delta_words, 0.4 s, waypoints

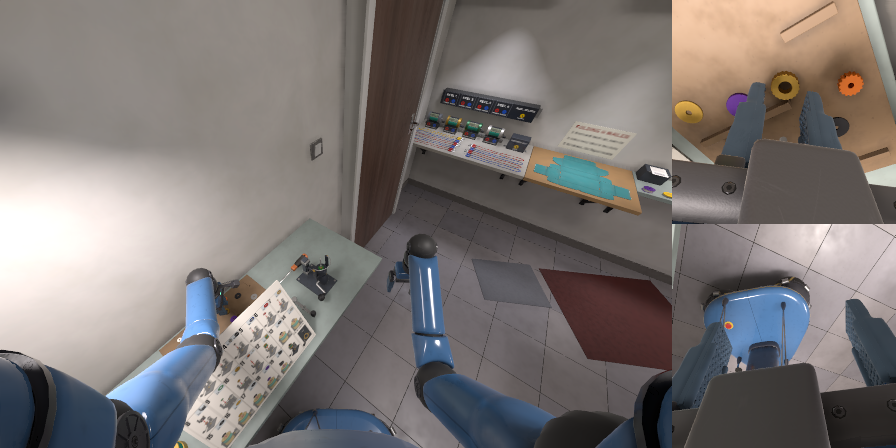R 235 728 392, 0 100 0, 100 0 -2, 94. L -454 911 400, 0 100 0, -23 0 97, 31. Base. Camera 962, 0 72 69, 100 0 0

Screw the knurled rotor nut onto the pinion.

R right 0 L left 1 down 30 away 1
